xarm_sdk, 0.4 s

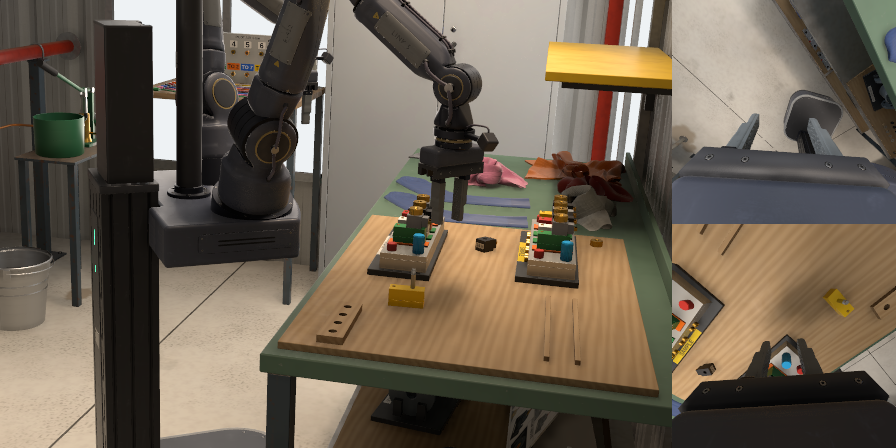R 302 -492 141, 0 0 -100, -96 -27 0, 38. L 336 359 168, 0 0 -100, 18 -98 0, 70. Base. Camera -491 -1883 562, 37 89 -27, 93 -38 4
right.set_servo_cartesian([302.4, -491.9, 140.8, 180.0, 0.2, -74.5])
right.set_gripper_position(291)
left.set_servo_cartesian([336.1, 359.1, 168.4, -179.8, 0.2, 10.4])
left.set_gripper_position(540)
base.move(0.0, 0.0, 0.0)

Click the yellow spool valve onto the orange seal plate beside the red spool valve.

right.set_servo_cartesian([221.8, -550.7, 134.5, 180.2, 0.4, -39.1])
left.set_servo_cartesian([336.0, 359.1, 168.4, -179.8, 0.1, 10.3])
